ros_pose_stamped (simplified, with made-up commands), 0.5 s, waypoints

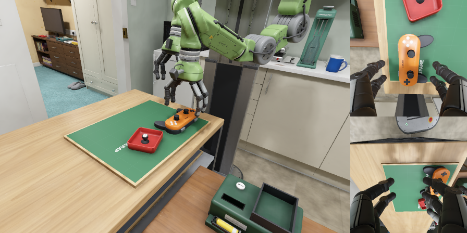R 343 -139 130, 27 -3 -96, 13 99 0, 60, tips 18 -38 146, 18 38 146, -18 38 146, -18 -38 147. L 433 -27 81, 1 0 -100, -13 -99 0, 101, tips 18 59 147, 18 -59 147, -18 -59 147, -18 58 147. Base. Camera 970 197 346, -80 -38 -47, -46 89 6
right_pose: {position: {x: 0.3429, y: -0.1395, z: 0.1299}, orientation: {x: 0.062, y: 0.988, z: -0.009, w: 0.139}}
right_gripper: {position: 0.0600}
right_thumb: {thumb_x: 0.0184, thumb_y: -0.0378, thumb_z: 0.1463}
right_index: {index_x: 0.0184, index_y: 0.0383, index_z: 0.1462}
right_middle: {middle_x: -0.0184, middle_y: 0.0377, middle_z: 0.1464}
right_ring: {ring_x: -0.0184, ring_y: -0.0375, ring_z: 0.1465}
left_pose: {position: {x: 0.4333, y: -0.0272, z: 0.0814}, orientation: {x: 0.998, y: -0.063, z: 0.003, w: 0.002}}
left_gripper: {position: 0.1012}
left_thumb: {thumb_x: 0.0184, thumb_y: 0.0587, thumb_z: 0.1467}
left_index: {index_x: 0.0184, index_y: -0.0585, index_z: 0.1471}
left_middle: {middle_x: -0.0184, middle_y: -0.0587, middle_z: 0.1468}
left_ring: {ring_x: -0.0184, ring_y: 0.0579, ring_z: 0.1470}
base: {forward: 0.0000, left: 0.0000, turn_left: 0.000}

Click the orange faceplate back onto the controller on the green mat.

right_pose: {position: {x: 0.3424, y: -0.1396, z: 0.1300}, orientation: {x: 0.065, y: 0.988, z: -0.011, w: 0.142}}
right_gripper: {position: 0.0604}
right_thumb: {thumb_x: 0.0184, thumb_y: -0.0378, thumb_z: 0.1460}
right_index: {index_x: 0.0184, index_y: 0.0384, index_z: 0.1461}
right_middle: {middle_x: -0.0184, middle_y: 0.0378, middle_z: 0.1463}
right_ring: {ring_x: -0.0184, ring_y: -0.0376, ring_z: 0.1459}
left_pose: {position: {x: 0.3957, y: -0.0042, z: 0.1551}, orientation: {x: 0.998, y: -0.067, z: 0.000, w: 0.000}}
left_gripper: {position: 0.1039}
left_thumb: {thumb_x: 0.0184, thumb_y: 0.0600, thumb_z: 0.1465}
left_index: {index_x: 0.0184, index_y: -0.0601, index_z: 0.1470}
left_middle: {middle_x: -0.0184, middle_y: -0.0602, middle_z: 0.1464}
left_ring: {ring_x: -0.0184, ring_y: 0.0595, ring_z: 0.1468}
base: {forward: -0.0001, left: 0.0000, turn_left: 0.000}
